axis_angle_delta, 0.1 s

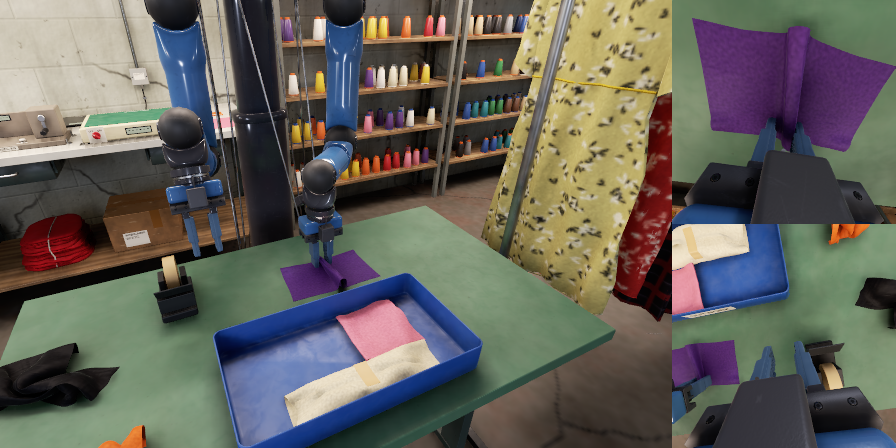R 472 -264 166, 37 0 -93, 0 -100 0, 30. L 402 -3 17, 0 0 -100, 0 -100 0, 24. Base. Camera 1117 -287 548, -79 36 -49, 42 91 -1

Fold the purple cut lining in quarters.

right position: 0.0 0.0 0.0
left position: 1.1 -0.1 0.1; rotation: 0.60 0.79 -0.15 0.1; gripper: 2.7
base: 0.0 0.0 0.0
